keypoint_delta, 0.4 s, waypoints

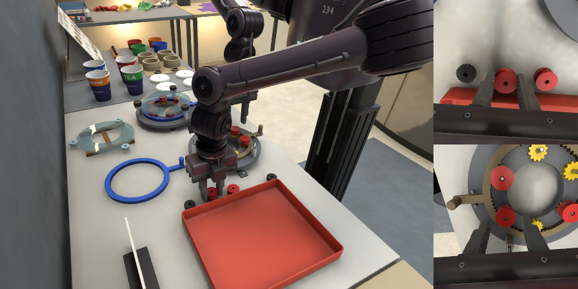R 63 435 719, 0 100 0, -90 0 -44, 46. L -7 490 469, 0 100 0, 90 0 43, 31. Base. Camera 519, 1 59 81, 100 -1 0

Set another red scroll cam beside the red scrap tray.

R500525500500500499499500500 L500514500487500493514500506 B500500500
